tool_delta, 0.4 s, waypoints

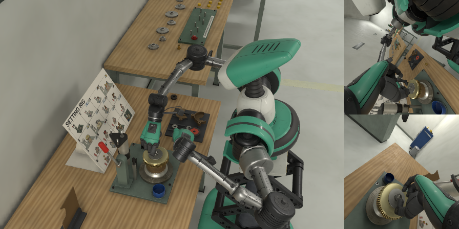R -63 1174 1060, 0 100 0, -26 0 -97, 11, tips 17 28 105, 18 66 105, 6 43 71, -10 40 64, -21 39 57. L 39 1029 943, -27 91 31, -32 22 -92, 22, tips 15 -21 124, 15 -72 125, 6 -43 74, -10 -40 66, -21 -39 60. Base. Camera 1321, 1 67 74, 100 -1 0

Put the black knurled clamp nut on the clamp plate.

R500500497500500500509t500494502i499507505m500500505r500500503l500500503 L500500500500500500499t500500500i500500500m500500500r500500500l500500500 B500500500
